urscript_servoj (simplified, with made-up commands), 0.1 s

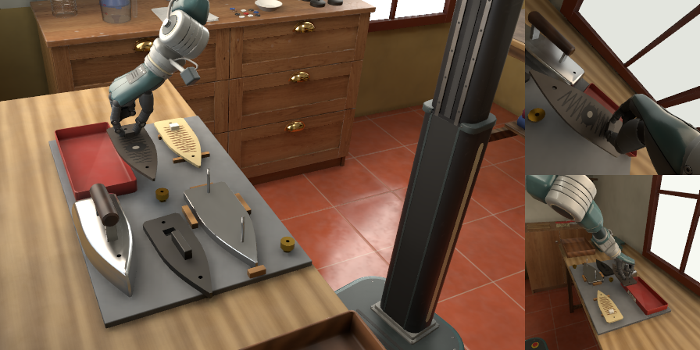R joints 65 53 -107 88 20 -48 87, 562 -308 113, 0 -16 -99, 98 -20 4, 3, tips 13 38 123, 15 65 125, 7 46 62, -10 43 56, -22 42 50. Torso joints 901. Base. Camera 946 622 669, -51 -66 -55, -81 59 5
servoj([1.1334, 0.9272, -1.8748, 1.5383, 0.3566, -0.8378, 1.5155])
rq_move(247)
set_thumb([0.013, 0.038, 0.123])
set_index([0.015, 0.065, 0.125])
set_middle([0.007, 0.046, 0.062])
set_ring([-0.010, 0.043, 0.056])
set_little([-0.022, 0.042, 0.050])
set_torso([0.901])
set_base([0.000, 0.000, 0.0000])

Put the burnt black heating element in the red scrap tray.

servoj([1.1514, 0.9537, -1.8862, 1.4213, 0.4078, -0.7062, 1.4414])
rq_move(255)
set_thumb([0.021, 0.078, 0.098])
set_index([0.026, 0.018, 0.095])
set_little([-0.021, 0.042, 0.050])
set_base([0.000, 0.000, 0.0004])
